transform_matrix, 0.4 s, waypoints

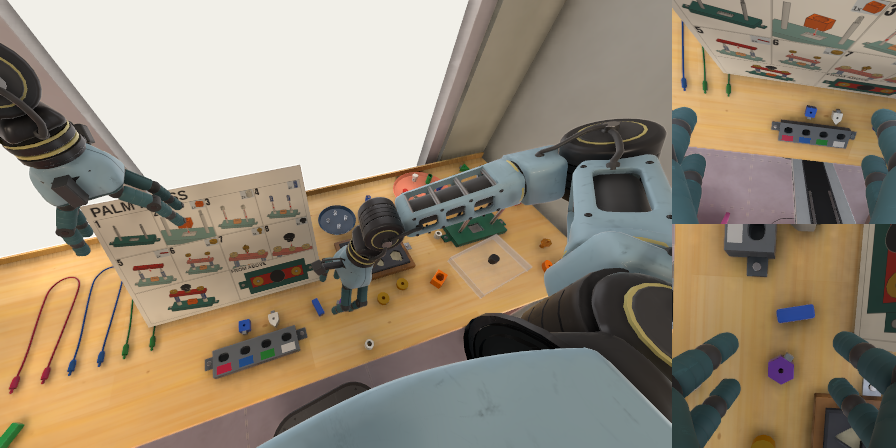R 328 -131 95, 2 34 -94, 100 -6 0, 62, tips 19 -38 131, 19 40 131, -19 40 131, -19 -40 131. L 477 155 318, 0 0 -100, 0 -100 0, 112, tips 19 66 131, 19 -66 131, -19 -66 131, -19 66 131. Base. Head -25 52. Camera 122 -32 633, 56 -26 -79, -42 -91 0
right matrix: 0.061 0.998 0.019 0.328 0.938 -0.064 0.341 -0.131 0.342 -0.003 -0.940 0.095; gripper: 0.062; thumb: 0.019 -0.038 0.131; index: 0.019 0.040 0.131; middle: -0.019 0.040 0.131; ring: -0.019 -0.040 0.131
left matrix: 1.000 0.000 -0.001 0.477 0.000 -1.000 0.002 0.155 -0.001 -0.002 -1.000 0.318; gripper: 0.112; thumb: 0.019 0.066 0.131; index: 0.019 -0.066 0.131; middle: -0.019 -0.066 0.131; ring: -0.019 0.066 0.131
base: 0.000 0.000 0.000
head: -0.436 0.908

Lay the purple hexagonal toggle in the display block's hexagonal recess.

right matrix: 0.061 0.998 0.020 0.327 0.938 -0.064 0.342 -0.132 0.342 -0.002 -0.940 0.070; gripper: 0.044; thumb: 0.019 -0.029 0.131; index: 0.019 0.030 0.131; middle: -0.019 0.030 0.131; ring: -0.019 -0.030 0.131
left matrix: 1.000 0.000 -0.001 0.477 0.000 -1.000 0.001 0.154 -0.001 -0.001 -1.000 0.318
base: 0.000 0.001 0.000
